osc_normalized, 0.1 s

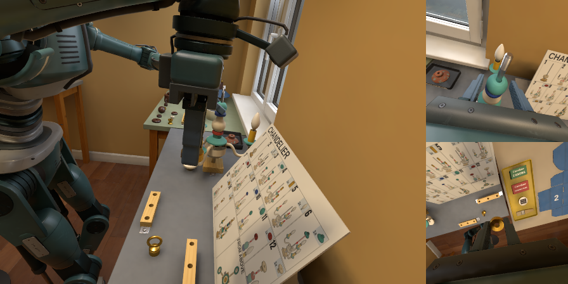R 367 -464 345, -1 0 -100, -32 -95 0, 29. L 569 23 253, 80 -20 -56, -24 -97 0, 56. Base. Camera 307 -727 483, 29 86 -42, 96 -26 12

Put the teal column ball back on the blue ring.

[0.000, 0.000, 0.000, 0.000, 0.000, 0.000, 1.00, -0.018, 0.001, 0.003, 0.000, 0.000, 0.000, -0.02, 0.000, 0.000, 0.000]
